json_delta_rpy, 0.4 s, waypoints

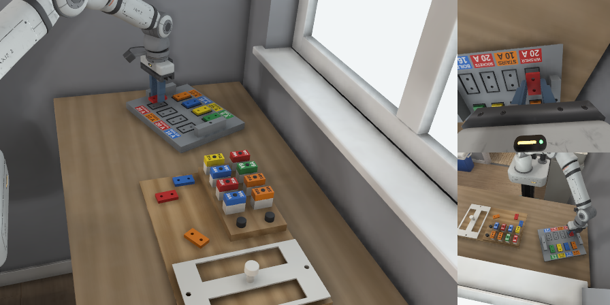R 584 458 54, 0 0 -100, -35 94 0, 27. Camera 309 -837 776, 31 76 -57, 94 -32 7

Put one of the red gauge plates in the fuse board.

{"arm": {"position": {"x": -2.1, "y": -2.9, "z": -5.3}, "grip": 0.21}}
